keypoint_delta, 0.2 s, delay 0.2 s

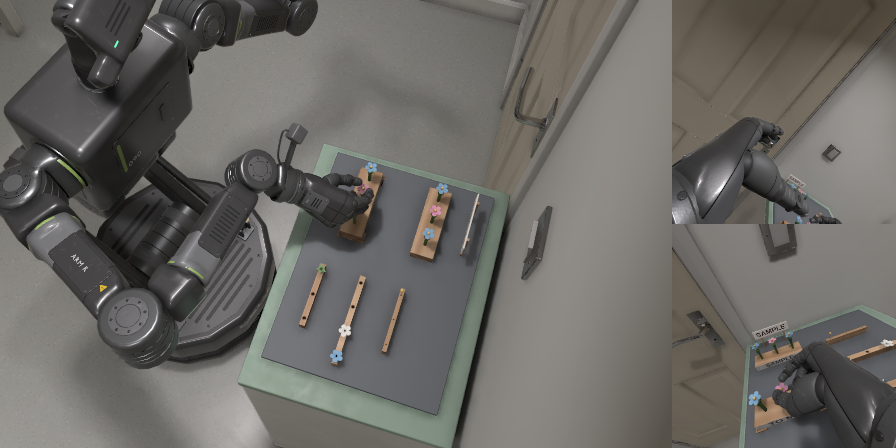R 60 1145 576, 56 63 54, 67 3 -74, 4, tips 15 33 124, 16 61 125, 6 44 73, -10 41 65, -22 40 58. L 30 949 911, 20 9 -97, -96 21 -18, 96, tips 15 12 123, 21 -106 124, 4 -106 125, -13 -107 122, -28 -104 102. Base. Camera 1240, 1 92 40, 100 -1 0

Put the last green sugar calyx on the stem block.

R492491491496500504503500495t500495500i499505500m500500501r500500501l500499501 L500500500 B500500500
